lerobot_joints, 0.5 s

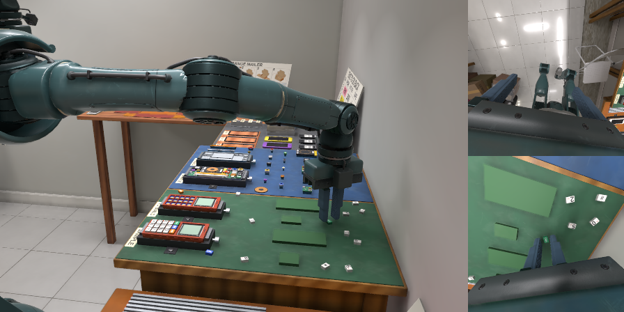R joints 99 74 -121 56 -75 73 -69, 411 -649 23, 0 0 -100, 74 -67 0, 18. L joints 122 49 -90 124 -58 98 -102, 313 162 269, 0 0 -100, 0 -100 0, 110. Torso joints 370. Base. Camera -349 -828 428, 83 44 -34, 47 -88 0
{"right_j1.pos": 98.7, "right_j2.pos": 74.4, "right_j3.pos": -121.0, "right_j4.pos": 55.5, "right_j5.pos": -75.1, "right_j6.pos": 72.9, "right_j7.pos": -69.4, "right_grip.pos": 16, "left_j1.pos": 122.3, "left_j2.pos": 48.6, "left_j3.pos": -89.7, "left_j4.pos": 124.4, "left_j5.pos": -58.2, "left_j6.pos": 97.7, "left_j7.pos": -101.8, "left_grip.pos": 100, "t1.pos": 369.8, "forward.pos": 0.0, "left.pos": 0.0, "turn_left.pos": 0.0}

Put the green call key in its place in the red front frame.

{"right_j1.pos": 97.3, "right_j2.pos": 74.0, "right_j3.pos": -121.0, "right_j4.pos": 55.0, "right_j5.pos": -74.3, "right_j6.pos": 71.8, "right_j7.pos": -70.3, "right_grip.pos": 16, "left_j1.pos": 122.3, "left_j2.pos": 48.6, "left_j3.pos": -89.7, "left_j4.pos": 124.5, "left_j5.pos": -58.2, "left_j6.pos": 97.6, "left_j7.pos": -101.8, "left_grip.pos": 100, "t1.pos": 369.8, "forward.pos": 0.0, "left.pos": 0.0, "turn_left.pos": 0.0}
